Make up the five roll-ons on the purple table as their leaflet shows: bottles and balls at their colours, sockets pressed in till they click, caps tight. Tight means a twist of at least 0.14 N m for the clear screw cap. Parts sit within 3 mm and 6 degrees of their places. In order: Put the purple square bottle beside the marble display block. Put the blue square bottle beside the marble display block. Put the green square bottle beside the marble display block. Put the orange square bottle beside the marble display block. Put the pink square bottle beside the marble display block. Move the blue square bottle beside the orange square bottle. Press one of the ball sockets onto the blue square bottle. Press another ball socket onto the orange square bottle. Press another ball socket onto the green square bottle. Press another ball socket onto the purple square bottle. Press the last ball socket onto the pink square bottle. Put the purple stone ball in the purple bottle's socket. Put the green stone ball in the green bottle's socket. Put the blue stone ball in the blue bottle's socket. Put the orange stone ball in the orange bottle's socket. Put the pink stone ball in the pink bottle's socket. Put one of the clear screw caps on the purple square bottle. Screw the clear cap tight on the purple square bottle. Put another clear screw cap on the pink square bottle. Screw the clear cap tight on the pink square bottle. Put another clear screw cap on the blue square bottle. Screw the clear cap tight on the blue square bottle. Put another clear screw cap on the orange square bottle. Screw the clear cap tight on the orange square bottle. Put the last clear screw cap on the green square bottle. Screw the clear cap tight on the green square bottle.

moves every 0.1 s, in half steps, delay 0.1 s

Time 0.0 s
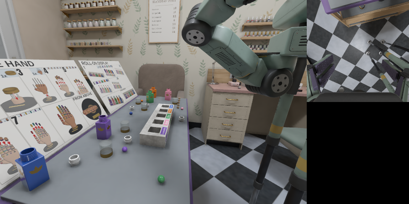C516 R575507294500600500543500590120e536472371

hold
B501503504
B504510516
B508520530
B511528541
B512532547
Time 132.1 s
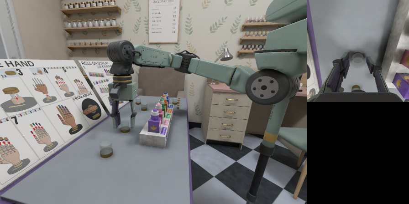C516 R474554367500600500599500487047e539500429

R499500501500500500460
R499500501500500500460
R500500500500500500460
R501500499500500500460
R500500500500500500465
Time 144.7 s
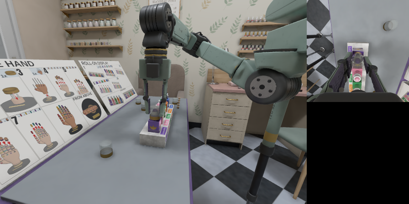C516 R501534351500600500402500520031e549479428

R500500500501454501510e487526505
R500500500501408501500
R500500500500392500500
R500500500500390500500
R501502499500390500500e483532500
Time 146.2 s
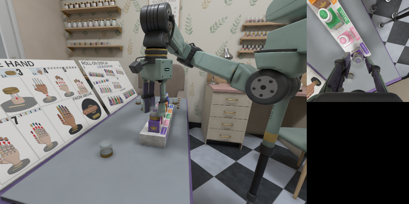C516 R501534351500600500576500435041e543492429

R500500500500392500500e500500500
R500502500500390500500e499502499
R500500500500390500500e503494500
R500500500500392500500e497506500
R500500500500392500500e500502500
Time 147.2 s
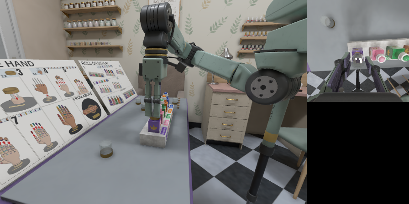C516 R501534351500600500518500598041e543492429

R500500500500398500460e501494499
R500500500500430500460
R500500500500476500460
R500500500500532500500
R500500500501580501500
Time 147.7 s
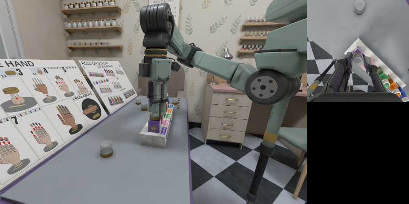C516 R501534351500600500449501586032e543492429

R500500500500602500500
R500500500500602500500
R500500500500602500500e513476498
R500500500500604500500e506490500
R500500500500604500500e500500500
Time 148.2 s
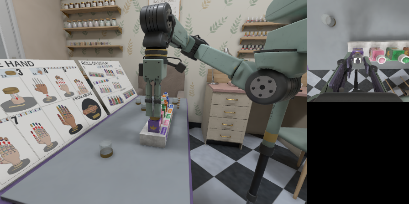C516 R501534351500600500533500594031e547483429

R500500500500602500500e497506500
R500500500500602500500e501500501
R500500500500602500500e501498501
R500500500500604500500e503496500
R500500500500600500500e499506501
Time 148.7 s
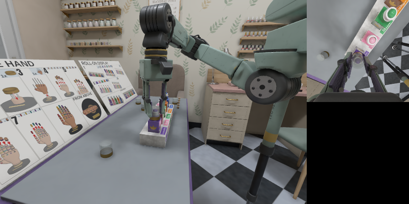C516 R501534351500600500597500524031e547483429

R500500500500600500500e503496500
R500500500500602500500e500500500
R500500500501604501500e500500500
R500500500500604500500e497502497
R499500501500604500500e497508503
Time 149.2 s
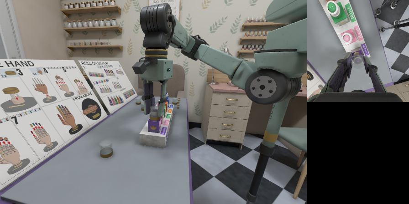C516 R501535351500600500575500434031e547483429

R499500501500604500500e500500500
R500500500500600500500e501496499
R500500500501600501500e501494499
R500500500501602501500e497504500
R499500501500602500500e503496500
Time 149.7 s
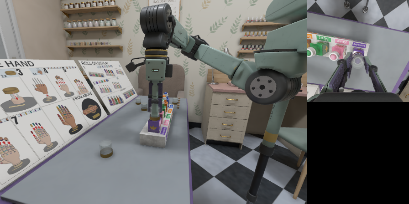C516 R501535351500600500478500403031e547483429

R499500501500604500500e500500500
R500500500500604500500e499500499
R500500500500602500500e499500499
R500500500500604500500e507484496
R500500500500602500500e514472494
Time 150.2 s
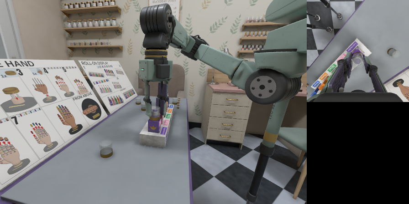C516 R501535351500600500410500456031e547483429

R500500500500598500500e507488498
R501500501500562500500
R499500501500522500500
hold
hold
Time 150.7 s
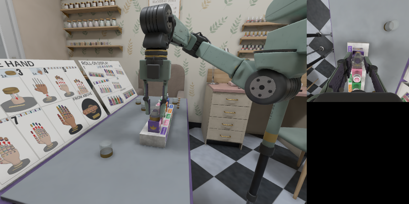C516 R501535351500600500402500518032e549480428

R500500500500502500510
hold
hold
R500500500500502500500
hold
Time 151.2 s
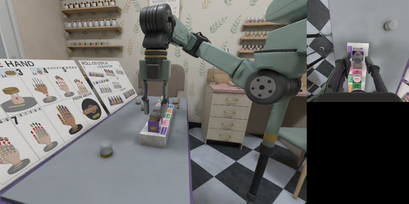C516 R501535352500600500402500519042e549480428

hold
R500490500500500500506
R500470500
R491456495500482500500e488496492
R477450486500450500500e468510484
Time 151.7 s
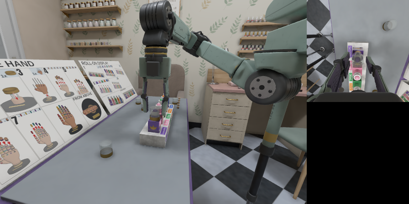C516 R501532352500600500402500520047e549478428

R466460481500424500500e453522477
R460480478500410500500
R457498476500406500500
R455510474501402501500
R457516476501402501500e460520470
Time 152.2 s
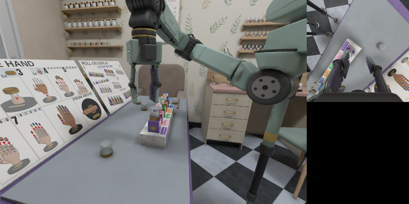C516 R491524346500600500417500444048e534486420

R457520476500400500500e467514471
R455522474499402501500e469510471
R455528474499402501500e472506471
R457532476499402501500
R457534476499402501500e471522473
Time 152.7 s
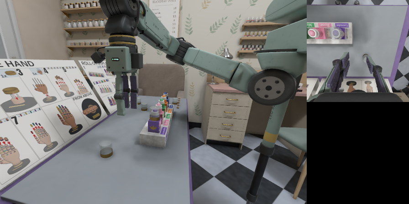C516 R480529340501600500488500401048e527489413

R457542476500404503500e475510471
R458550477500408503500e475520474
R467552483499424501500e477534481
R478546488499450501500
R491530495499476501500
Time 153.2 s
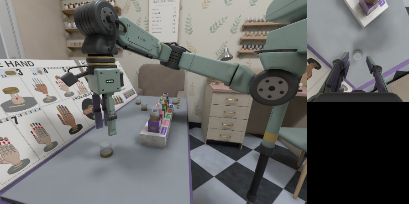C516 R469541334501600500567500426048e520496406

R499512499
hold
R500500500500500500500
hold
hold
R500518500
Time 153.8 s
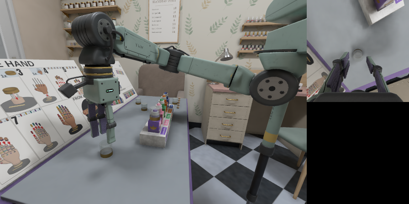C516 R467545333500600500575500434048e519498406

R499536499
R499540499
R501534499
R503518500
hold
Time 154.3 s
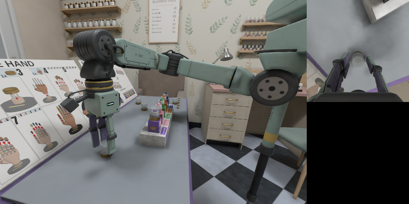C516 R467554333500600500575500434048e518502407

R499500501
R500500500500500500460
R500500500500500500460
R500500500500500500460
R500500500500500500460
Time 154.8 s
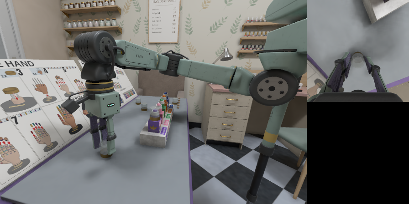C516 R467554333500600500575500434037e518502407

R500500500
hold
hold
hold
R500478500500498500500
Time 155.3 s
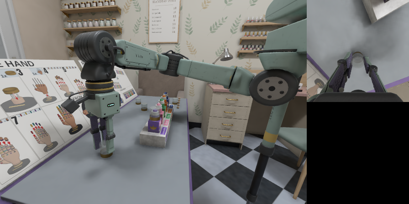C516 R467554333500600500575500434031e518502407

R503452503500492500500
R515426514500466500500
R529410527500438500500e525450518
R541416538500414500500e536450532
R545430543500398500500e538466536
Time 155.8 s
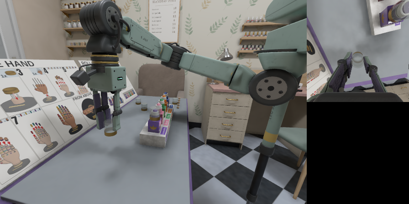C516 R473535338499600500596501471031e524492411

R548444545501390499500e544470538
R548454545501392499500e542478537
R549460544501392499500e545482540
R549466547501390499500e544490538
R548474545501392499500e545492537
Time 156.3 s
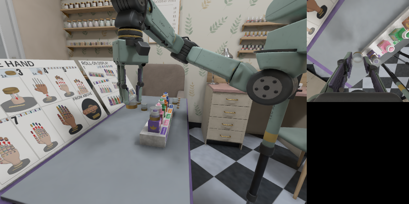C516 R485523349499600500580501561031e534487420

R548478545500392497500e553484537
R548484545501394499500e555484535
R548490545501394499500e552496535
R548500545501392499500e552506535
R545510543501398499500e549516535
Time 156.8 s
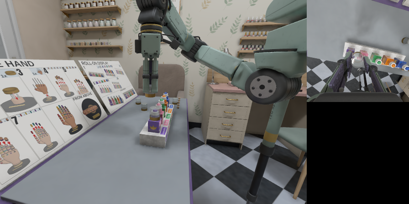C516 R500518363499600500478500598031e551485432

R531524529500430497500e537510524
R516534515500462497500e522514518
R506524505500486500500e507510507
R501508501500496500500e503504503
Re500502500
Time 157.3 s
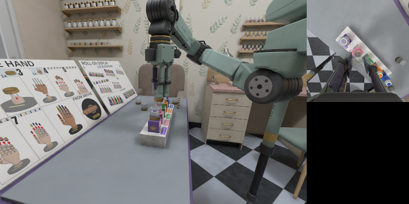C516 R505524367500600500446500584031e557488436

hold
R500502500
R500514500
R500528500
R499530501
